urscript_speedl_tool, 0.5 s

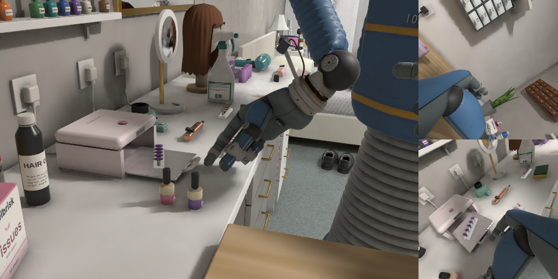R 31 351 805, -65 64 -41, -24 34 91, 74, tips 27 7 198, 26 143 200, 11 70 119, -19 65 106. L 318 118 578, -97 -1 25, 25 1 97, 154, tips 26 17 196, 37 -167 199, 7 -168 200, -22 -169 194. Camera 1169, 1 35 93, 100 -2 0

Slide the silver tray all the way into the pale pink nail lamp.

speedl(in_tool([0.066, 0.047, 0.044, 0.00, 0.00, 0.00]), a=5) # right
rq_move(133) # right
set_thumb([0.000, 0.000, 0.000]) # right
set_index([0.000, 0.000, 0.000]) # right
set_middle([0.000, 0.000, 0.000]) # right
set_ring([0.000, 0.000, 0.000]) # right
speedl(in_tool([0.000, 0.001, 0.001, 0.00, 0.00, 0.00]), a=5) # left
rq_move(0) # left
set_thumb([0.000, 0.000, 0.000]) # left
set_index([0.000, 0.000, 0.000]) # left
set_middle([0.000, 0.000, 0.000]) # left
set_ring([0.000, 0.000, 0.000]) # left
